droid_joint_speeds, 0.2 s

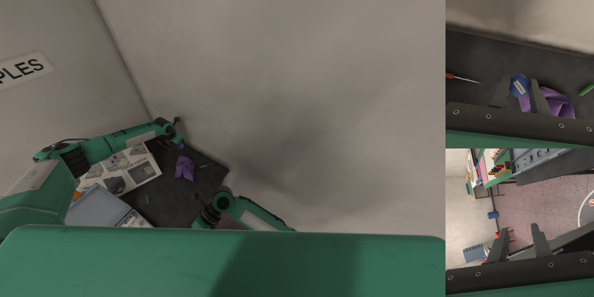R joints 9 12 -60 117 70 -86 18, 166 127 214, -64 58 -50, 46 -23 -86, 36. L joints 60 38 -85 69 71 -54 3, 701 280 94, 22 -13 -97, -52 -85 0, 30. Torso joints 817. Base. Camera 130 4 820, 60 1 -80, 2 -100 0

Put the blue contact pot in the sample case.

[0.00, 0.00, 0.00, 0.00, 0.00, 0.00, 0.00, 0.67, -0.10, 0.44, -0.02, 1.08, -0.63, -0.19, 1.46, 0.82, -0.001, 0.000, 0.000, 0.00]
